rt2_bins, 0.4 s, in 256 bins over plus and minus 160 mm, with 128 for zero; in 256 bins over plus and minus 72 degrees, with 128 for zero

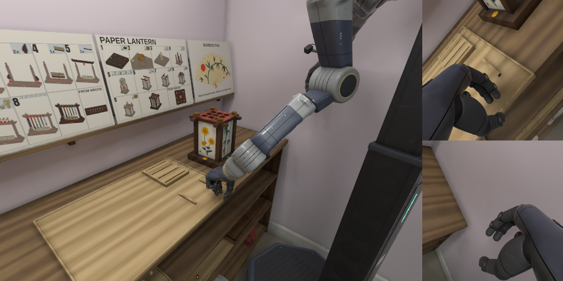R 303 -198 328, 0 0 -100, 83 -56 0, 34, tips 15 23 125, 24 71 126, 6 71 125, -10 40 67, -21 39 60. L 204 344 35, 1 0 -100, -100 -5 -1, 21, tips 15 -28 125, 23 -65 125, 6 -65 126, -10 -40 66, -22 -39 59. Base. Camera -256 693 498, 76 -49 -41, -53 -85 3

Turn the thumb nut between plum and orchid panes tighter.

0 128 128 128 128 128 128 165 128 128 128 128 128 128 128 128 128 128 128 128 128 128 128 128 128 118 128 128 128 198 128 128 128 128 128 128 128 128 128 128 128 128 128 128 128 128 128 128
